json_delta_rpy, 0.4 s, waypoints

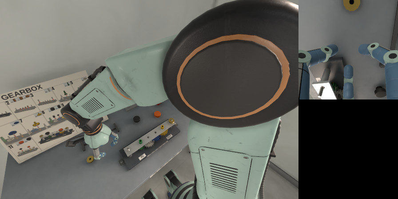R 336 184 68, -1 -1 -100, 76 -64 0, 41, tips 0 -28 146, 24 14 146, -25 15 146. Base. Camera 46 161 569, 58 -43 -69, -60 -80 0

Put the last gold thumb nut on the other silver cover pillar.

{"arm": {"position": {"x": 17.8, "y": 72.5, "z": -26.3}, "rotation": {"roll": 0.7, "pitch": -0.6, "yaw": 26.8}, "thumb": {"thumb_x": 0.0, "thumb_y": -0.2, "thumb_z": -0.1}, "index": {"index_x": 0.1, "index_y": 0.2, "index_z": -0.4}, "middle": {"middle_x": -0.1, "middle_y": 0.1, "middle_z": 0.0}}}
